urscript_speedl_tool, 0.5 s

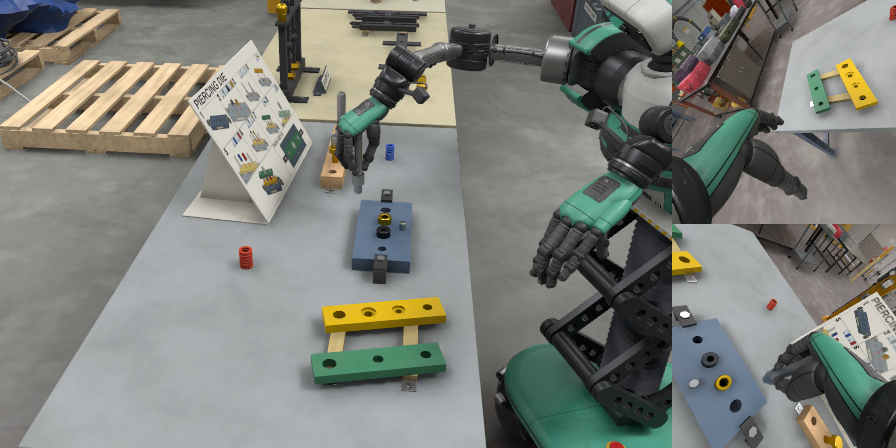R 49 649 1330, 1 100 0, -93 1 -37, 7, tips 15 35 124, 24 57 125, 6 57 125, -10 41 57, -22 42 51. L 336 569 860, 0 100 0, 90 0 44, 96, tips 15 12 123, 21 -106 124, 4 -106 125, -13 -107 122, -28 -104 102. Base. Camera 782, 0 51 86, 100 0 0

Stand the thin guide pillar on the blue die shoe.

speedl(in_tool([0.226, 0.023, 0.019, 0.00, 0.00, -0.19]), a=5) # right
rq_move(255) # right
set_thumb([0.000, 0.000, 0.000]) # right
set_index([0.000, 0.000, 0.000]) # right
set_middle([0.000, 0.000, 0.000]) # right
set_ring([0.000, 0.003, -0.002]) # right
set_little([0.000, 0.000, 0.000]) # right
speedl(in_tool([0.000, 0.000, 0.000, 0.00, 0.00, 0.00]), a=5) # left
rq_move(0) # left
set_thumb([0.000, 0.000, 0.000]) # left
set_index([0.000, 0.000, 0.000]) # left
set_middle([0.000, 0.000, 0.000]) # left
set_ring([0.000, 0.000, 0.000]) # left
set_little([0.000, 0.000, 0.000]) # left
set_base([0.000, 0.000, 0.000])
